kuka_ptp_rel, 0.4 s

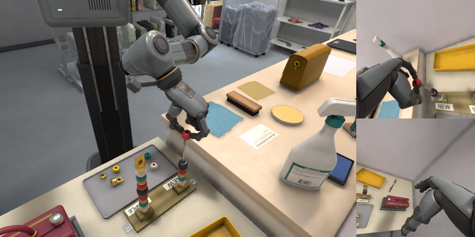R joints 77 64 -36 101 -109 98 -134, 549 -130 551, 0 0 -100, 100 0 0, 96, tips 17 -13 122, 29 106 123, 6 107 125, -18 107 121. L joints 30 40 -41 107 12 -106 96, 578 239 230, 1 1 -100, -59 -81 -2, 10, tips 17 -28 108, 25 -63 109, 6 -45 63, -13 -42 57. Torso joints 793. Base. Camera 977 97 606, -76 22 -61, 24 97 4

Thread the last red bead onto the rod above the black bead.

R: PTP_REL {A1 0.08, A2 -0.05, A3 -0.02, A4 0.07, A5 -0.02, A6 0.09, A7 0.10}
L: PTP_REL {A1 -0.47, A2 -0.62, A3 -0.91, A4 -1.57, A5 -0.86, A6 1.65, A7 0.58}
L: GRIP(0.0)
